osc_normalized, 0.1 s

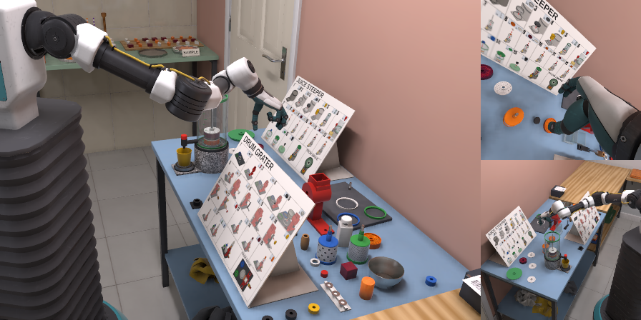R 387 -667 212, 0 1 -100, 42 -91 -1, 67, tips 15 6 125, 24 88 125, 6 88 125, -10 40 66, -21 39 60. Base. Camera -1086 -775 822, 89 12 -45, 15 -99 4

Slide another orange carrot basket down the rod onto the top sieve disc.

[-0.071, -0.043, -0.122, -0.006, 0.000, -0.018, -0.42, 0.000, 0.000, 0.000, 0.000, 0.000, 0.000, 0.000, 0.000, 0.000, 0.000, 0.000, 0.000, 0.000, 0.000, 0.000, 0.000, 0.000, 0.000]
